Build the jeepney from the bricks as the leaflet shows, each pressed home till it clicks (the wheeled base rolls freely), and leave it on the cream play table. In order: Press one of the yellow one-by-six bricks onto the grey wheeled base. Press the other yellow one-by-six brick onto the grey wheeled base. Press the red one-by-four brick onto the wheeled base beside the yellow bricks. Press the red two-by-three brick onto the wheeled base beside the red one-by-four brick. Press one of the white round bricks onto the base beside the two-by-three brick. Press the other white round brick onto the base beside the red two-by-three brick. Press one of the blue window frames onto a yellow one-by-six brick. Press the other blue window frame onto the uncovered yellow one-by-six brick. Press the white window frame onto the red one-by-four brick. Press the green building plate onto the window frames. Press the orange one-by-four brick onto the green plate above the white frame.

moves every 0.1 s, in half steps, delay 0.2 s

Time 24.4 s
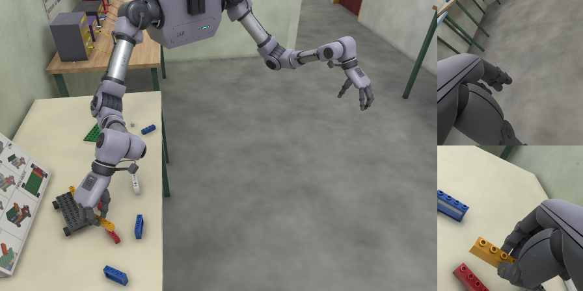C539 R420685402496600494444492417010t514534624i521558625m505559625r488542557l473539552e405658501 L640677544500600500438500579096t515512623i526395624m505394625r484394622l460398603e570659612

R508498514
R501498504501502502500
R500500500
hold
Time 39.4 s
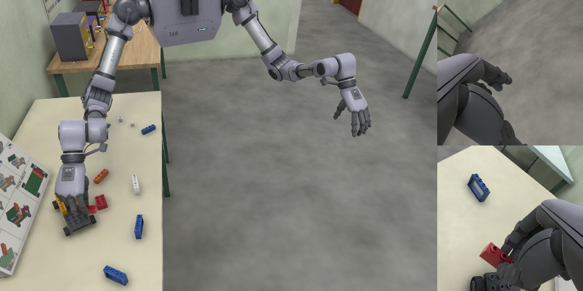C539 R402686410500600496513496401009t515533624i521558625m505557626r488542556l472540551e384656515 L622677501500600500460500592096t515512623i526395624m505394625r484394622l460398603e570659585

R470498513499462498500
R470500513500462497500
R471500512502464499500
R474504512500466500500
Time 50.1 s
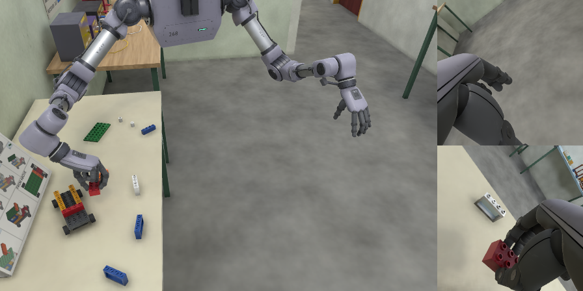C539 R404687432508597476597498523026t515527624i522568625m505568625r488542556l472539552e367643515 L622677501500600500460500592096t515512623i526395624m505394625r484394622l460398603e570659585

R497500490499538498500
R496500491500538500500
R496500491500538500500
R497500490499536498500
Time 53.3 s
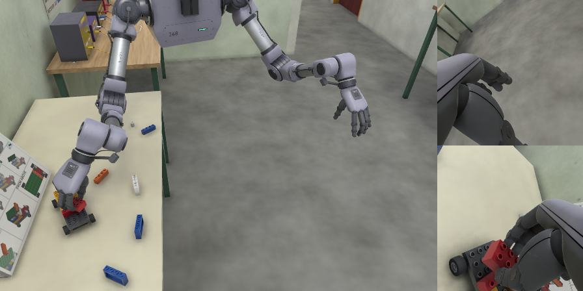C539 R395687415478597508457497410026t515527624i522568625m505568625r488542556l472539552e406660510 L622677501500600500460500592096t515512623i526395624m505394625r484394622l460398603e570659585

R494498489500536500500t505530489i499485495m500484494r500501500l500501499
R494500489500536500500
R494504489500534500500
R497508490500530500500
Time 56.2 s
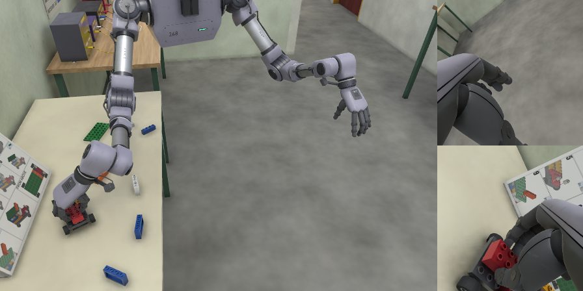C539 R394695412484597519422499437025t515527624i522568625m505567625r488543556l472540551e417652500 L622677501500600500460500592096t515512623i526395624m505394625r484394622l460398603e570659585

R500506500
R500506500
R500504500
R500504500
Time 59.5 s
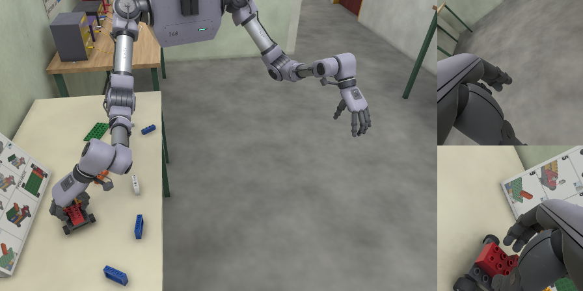C539 R393691412484597519421499438041t515518624i523574625m505575625r489541566l473538560e416651499 L622677501500600500460500592096t515512623i526395624m505394625r484394622l460398603e570659585

hold
hold
Rt500500501i500502501m500499500
Rt500493502i501509502m500491497
Rt500482502i502519502m500478480
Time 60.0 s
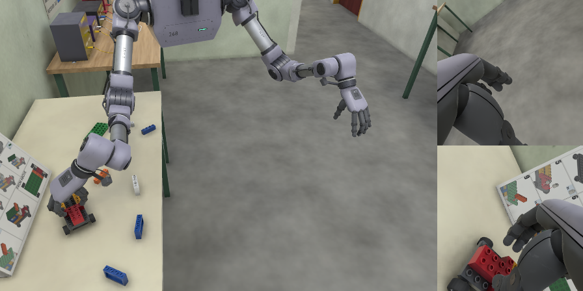C539 R393689412484597519421499438041t515518624i523574625m505575625r489541566l473538560e416651499 L622677501500600500460500592096t515512623i526395624m505394625r484394622l460398603e570659585

Rt500476499i502525499m500471461
Rt500477497m500480456
Ri501511498m500493472
hold
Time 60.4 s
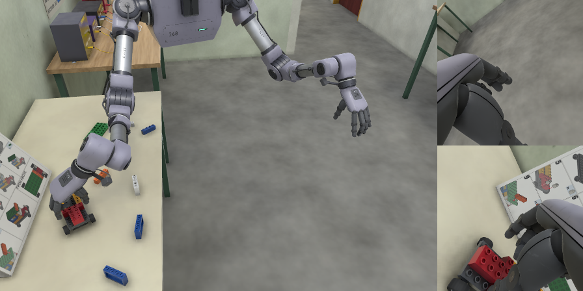C539 R393689412484597519421499438059t515498625i525598627m505547595r489541566l473538560e416651499 L622677501500600500460500592096t515512623i526395624m505394625r484394622l460398603e570659585

Rm500500496
hold
hold
hold
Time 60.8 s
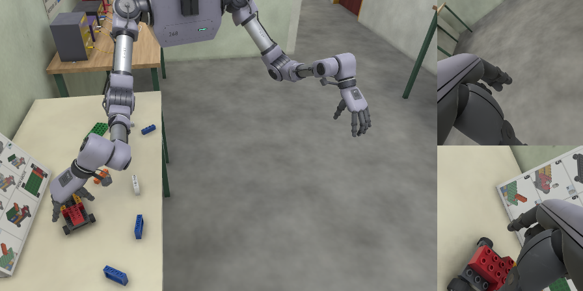C539 R393689412484597519421499438070t515488623i526603625m505544574r489541566l473538560e416651499 L622677501500600500460500592096t515512623i526395624m505394625r484394622l460398603e570659585

hold
R504500512499498498500t500507501i500497500
R509498528496496498500t500511501i499494500
R517500555495494496500t500513501i499492500
R526500576495490494500t500511500i499493499
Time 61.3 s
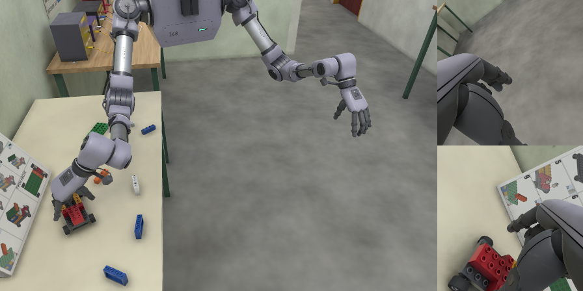C539 R395688414485597518422499437062t515494624i525598627m505544574r489541566l473538560e415654502 L622676501500600500460500592096t515512623i526395624m505394625r484394622l460398603e570659585

R530502588496488491500t500511500i499492499
R530502595494488492500t500511500i499491500
R533502598494488492500t500511500i499490500
R534502600496488491500t500511500i499490500
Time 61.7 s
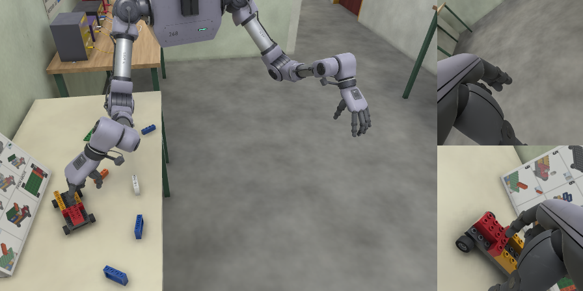C539 R401688431488599512427499431042t515508624i524588626m505544574r489541566l473538560e409666519 L622677501500600500460500592096t515512623i526395624m505394625r484394622l460398603e570659585

R531506597496488491500t500510500i499489500
R532508594493488490500t500508500i499489500
R533510596493488490500t500499500i500496500
R532514594496490491500t500505499i499492498m500500499r500500499l500500499
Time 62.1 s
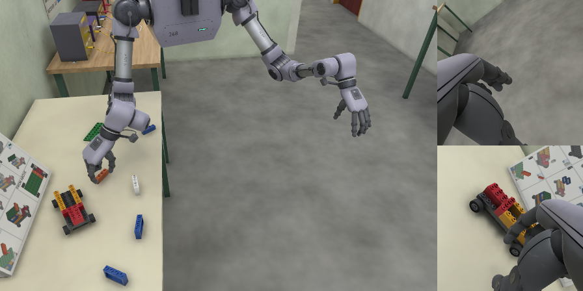C539 R408689452493600505434499425023t515521624i523574626m505544574r489541566l473538560e405675540 L622677501500600500460500592096t515512623i526395624m505394625r484394622l460398603e570659585

R527522585497490492500t500499500i500498500m500500501r500499500l500499500
R524528570495492494500t500503500i500497500m500500501
R518526549496494495500t501505500i500496500m500499500
R510522530499496496500t502518496i499483495m500500497r500501498l500500498
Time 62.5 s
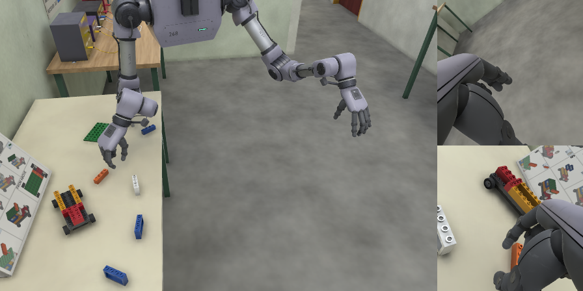C539 R415693470499600500440499420020t515522624i522569625m505544575r489540566l473537560e409679561 L622677501500600500460500592096t515512623i526395624m505394625r484394622l460398603e570659585

R504512509t500501500i500501500m500500499r500501500l500501500
R501504502m500500501r500500501
Rl500500501
R500500500i500503501m500500501
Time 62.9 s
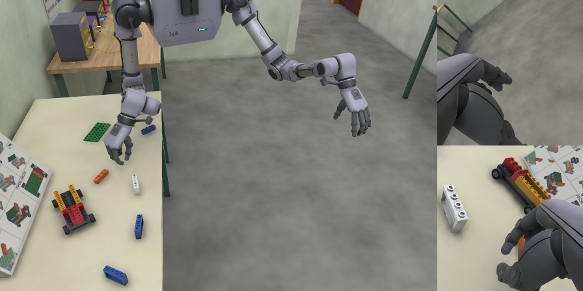C539 R416696474500600500441500419012t515528624i522566625m505543573r489540565l473538559e410679567 L622677501500600500460500592096t515512623i526395624m505394625r484394622l460398603e570659585

B500501499
B498505493
B493514480
B488524465
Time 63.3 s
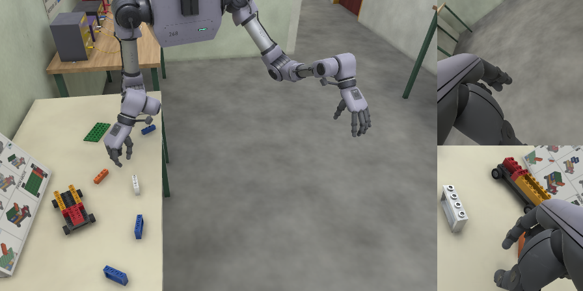C539 R416696474500600500441500419016t515525624i522569626m505543574r489540566l473537560e410679568 L621677500500600500461500592096t515512623i526395624m505394625r484394622l460398603e571659585

B485532451
B482540440
B480545434
B479548429
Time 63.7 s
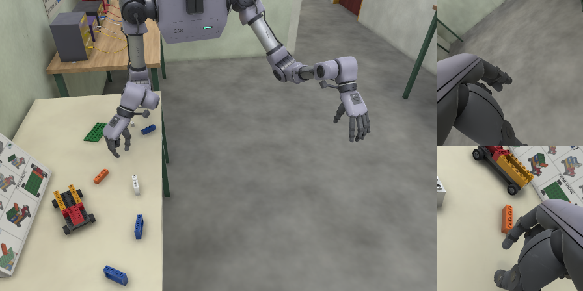C539 R409696493501600500430500428016t515524624i522569626m505543574r489540566l473537560e417679586 L617677491500600500474500596096t515512623i526395624m505394625r484394622l460398603e578659581

B479549427
B480548428
B481545433
B483539441
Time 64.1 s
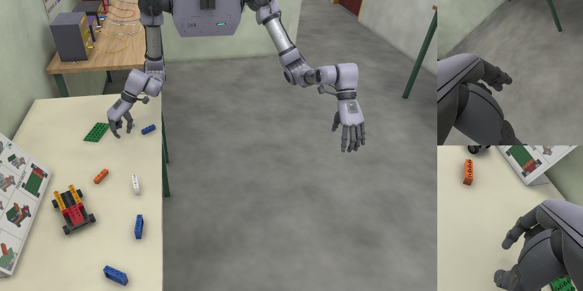C539 R405696523501600500417500445016t515524624i522569626m505543574r489540566l473537560e432679613 L608677477500600500495500600096t515512623i526395624m505394625r484394622l460398603e589659573

B485531453
B489523465
B494513480
hold
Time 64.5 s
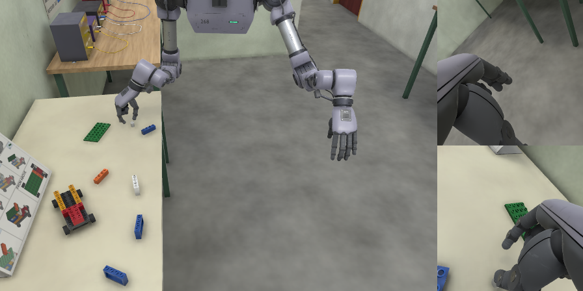C539 R407697545501600500409500458016t515524624i522569626m505543574r489540566l473537560e446679629 L599677469500600500510500600096t515512623i526395624m505394625r484394622l460398603e595659566

hold
hold
hold
hold
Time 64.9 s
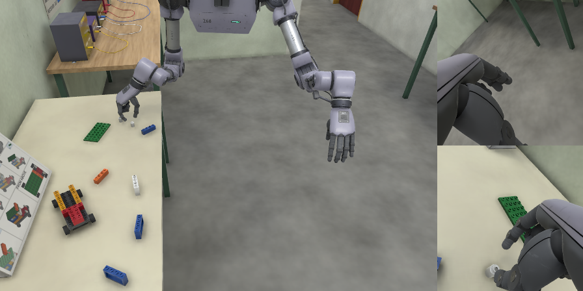C539 R406696545500600500409500459016t515524624i522569626m505543574r489540566l473537560e447679630 L598677467500600500511500599096t515512623i526395624m505394625r484394622l460398603e596659566

hold
hold
R501510502
R504520505500502500500
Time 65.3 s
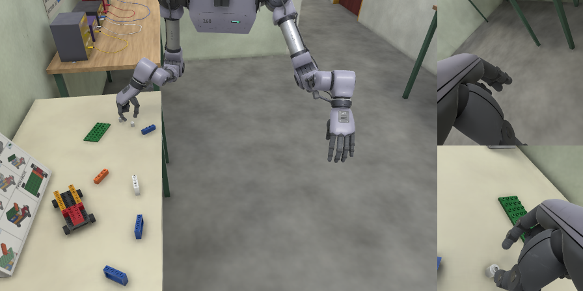C539 R406696546500600500409500459016t515524624i522569626m505543574r489540566l473537560e447679630 L598677467500600500511500599096t515512623i526395624m505394625r484394622l460398603e596659566

R503530508
R502536506t500502500i500498500
R501530504t500505500i500495500
R500518500
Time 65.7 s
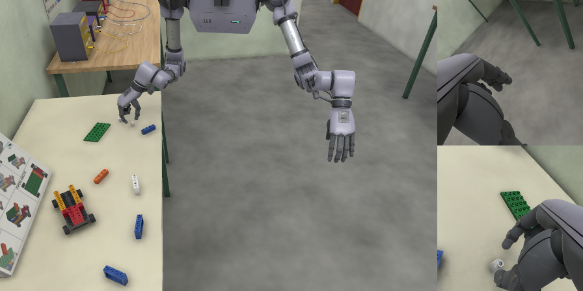C539 R407702547500600500409500460016t515525624i522568626m505543574r489540566l473537560e449678633 L598677468500600500511500599096t515512623i526395624m505394625r484394622l460398603e596659566

R500508500t500504500i500495500
R500504500t500504500i500495500
Ri500495500
Rt500503500i500495500
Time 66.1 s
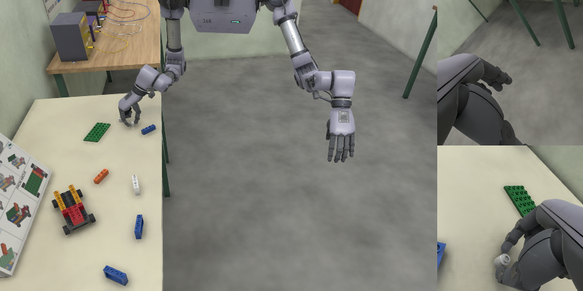C539 R407705547500600500409500460007t515530624i522562626m505543574r489540566l473537560e449678634 L598677467500600500511500599096t515512623i526395624m505394625r484394622l460398603e596659566

Rt500504500i500494500
Rt500502500i500497499
Rt501506498i500494497m500500498r500500498l500500499
R500500500t501511496i499490495m500500497r500500497l500500497
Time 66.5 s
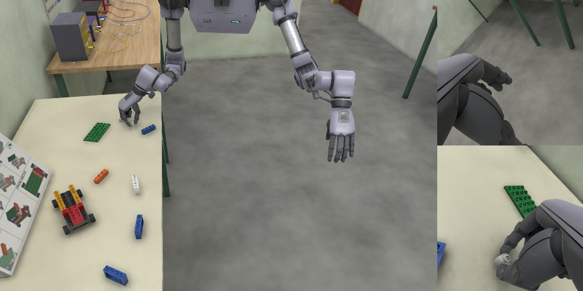C539 R407705547500600500409500460004t515532625i521558626m505543574r489540566l473537560e449678634 L598677467500600500511500599096t515512623i526395624m505394625r484394622l460398603e596659566

R500498500m500500497
R500488500t502511497i499489496m500500497r500500497l500500497
R499474498m500500497r500500497l500500498
R494458492501496502500m500500497l500500498
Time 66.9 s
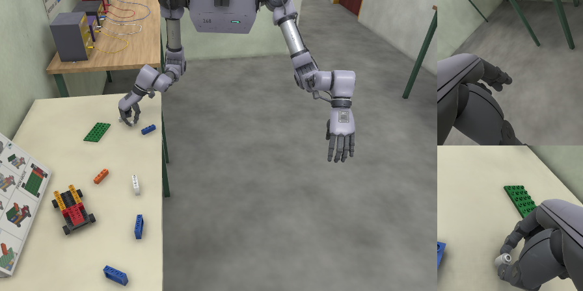C539 R407704547500600500409500459002t514533624i521558625m505543571r489540563l473537556e449678633 L598677468500600500511500599096t515512623i526395624m505394625r484394622l460398603e596659566

R484450482501490502500m500500497r500500497l500500498
R466456463500480500500
R451468447500472500500m500500497r500501497l500501498
R440476435500466500500
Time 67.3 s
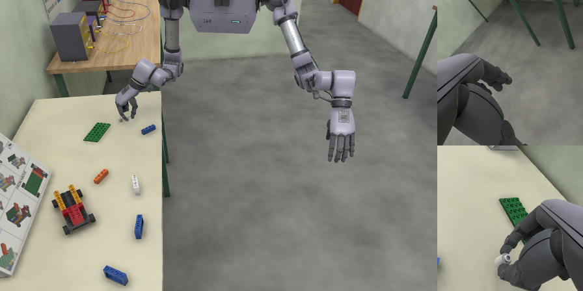C539 R404695543500600500412500453002t514533624i521558625m505543567r489540559l473537554e441678628 L599676468500600500511500599096t515512623i526395624m505394625r484394622l460398603e596659566

R436482430500462500500m500500497r500501498l500501498
R436484430499462498500
R436486430499462498500
R435486429498460501500t503510497m500501499r500501499l500501499
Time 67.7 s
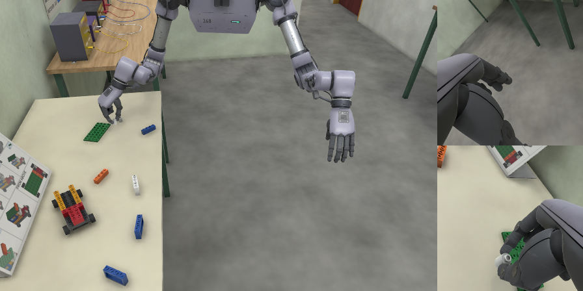C539 R390691529500600501428501431002t514533624i521558625m505543564r488541557l473539552e417672622 L598677467500600500511500599096t515512623i526395624m505394625r484394622l460398603e596659566

R438484429498460501500
R438484429497462500500
R436486430497462500500
R439488433497464500500
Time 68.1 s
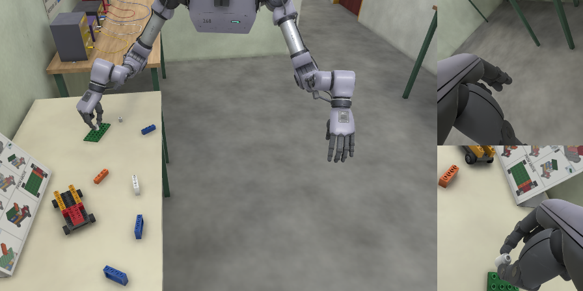C539 R376687514500600501451501413003t514533624i521558625m505544563r488542556l472539551e402662612 L598677468500600500511500599096t515512623i526395624m505394625r484394622l460398603e596659566

R444488437498466501500
R457490450498474501500
R473494465500482500500
R489498486500492500500
